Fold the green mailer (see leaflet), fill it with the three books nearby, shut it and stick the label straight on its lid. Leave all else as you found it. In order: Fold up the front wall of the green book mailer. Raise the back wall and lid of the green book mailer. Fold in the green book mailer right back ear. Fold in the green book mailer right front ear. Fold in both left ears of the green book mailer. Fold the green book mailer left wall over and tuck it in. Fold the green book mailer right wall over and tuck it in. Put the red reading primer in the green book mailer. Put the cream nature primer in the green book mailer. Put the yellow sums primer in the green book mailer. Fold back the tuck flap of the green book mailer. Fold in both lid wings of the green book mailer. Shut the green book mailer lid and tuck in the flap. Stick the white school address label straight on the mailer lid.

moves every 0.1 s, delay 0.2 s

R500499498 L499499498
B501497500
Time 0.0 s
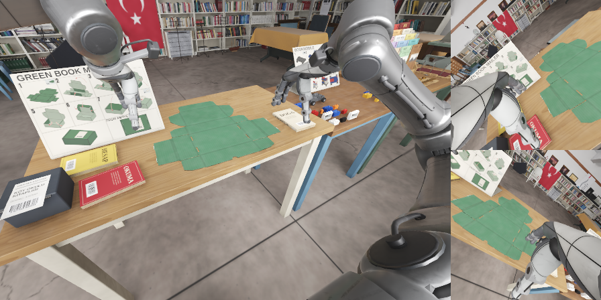C539 R546560369500600500459500591104t509490633i525612635m507613635r489613631e623563323 L442557359500600500541500409104t509510633i525388635m506387635r489387631e384513280 E476539

L500499499 B504489500
R500499500 B508477500
B512466501
B516457501
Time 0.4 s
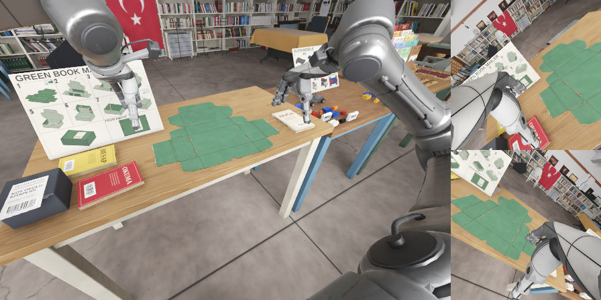C539 R547559369500600500459500591104t509490633i525612635m507613635r489613631e625563324 L442557359500600500541500409104t509510633i525388635m506387635r489387631e385513281 E476539

B519449501
B521444501
B522440501
B523438500
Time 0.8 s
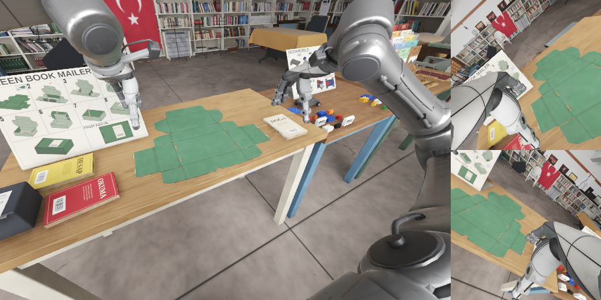C539 R546560369500600500459500591104t509490633i525612635m507613635r489613631e624563323 L442557359500600500541500409104t509510633i525388635m506387635r489387631e385513281 E476539

B523439501
B521443501
L497499497 B519447501
B517455500
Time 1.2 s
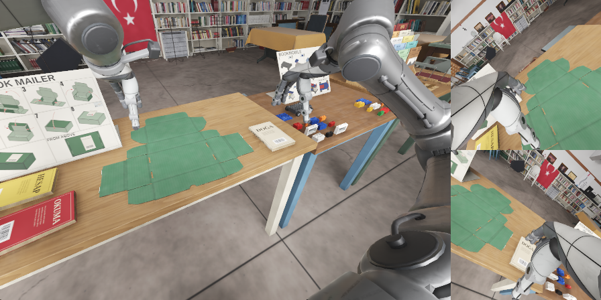C539 R546560369500600500459500591104t509490633i525612635m507613635r489613631e623563323 L442557359500600500541500409104t509510633i525388635m506387635r489387631e384513280 E476539

B514463500
B509474500
B505485501
hold
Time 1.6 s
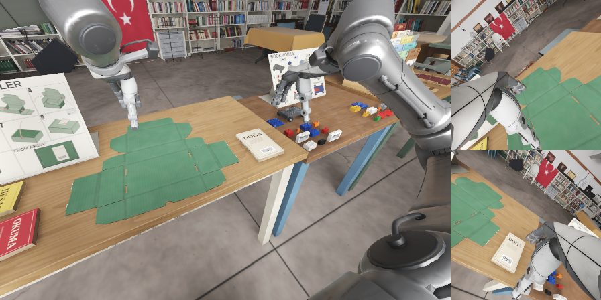C539 R546560369500600499459500591104t509490633i525612635m507613635r489613631e622563322 L441557358500600499541500409104t509510633i525388635m506387635r489387631e383513279 E476539

hold
hold
hold
hold
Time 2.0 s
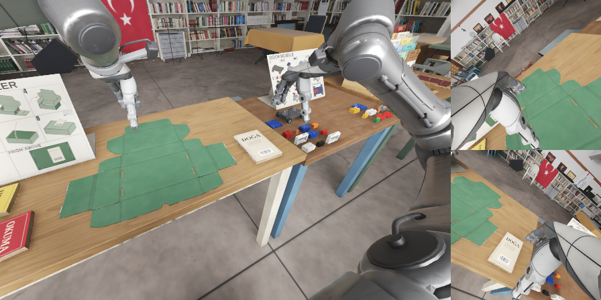C539 R546559369500600500459500591104t509490633i525612635m507613635r489613631e624563324 L441557358500600500541500409104t509510633i525388635m506387635r489387631e384513280 E476539

hold
hold
hold
hold
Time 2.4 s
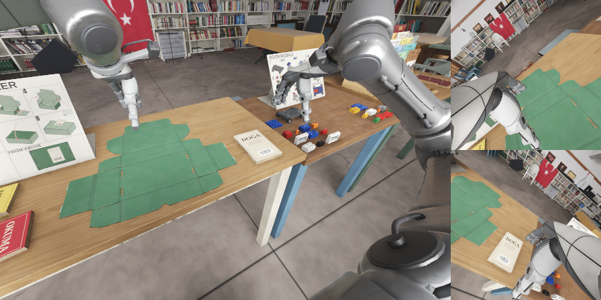C539 R546560369500600500459500591104t509490633i525612635m507613635r489613631e623563323 L442557359500600500541500409104t509510633i525388635m506387635r489387631e384513280 E476539

hold
R500498499 L500498499
R500495498e499497501 L499495498e501497501
R499490498e499492501 L499490498e500492501
R499485498e499486501 L500485498e500487502
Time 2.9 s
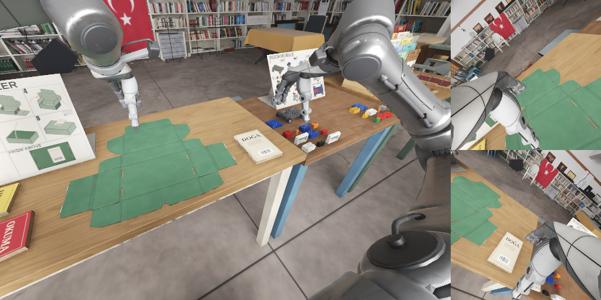C539 R546559369500600500459500591104t509490633i525612635m507613635r489613631e623563323 L442557359500600500541500409104t509510633i525388635m506387635r489387631e384513280 E476539

R499481498e499482501 L500482498e501484502
R500477499e499479501 L500478499e501481501
R500473499e499476502 L499474499e502478501
R500472499e499475502 L499472499e502477501
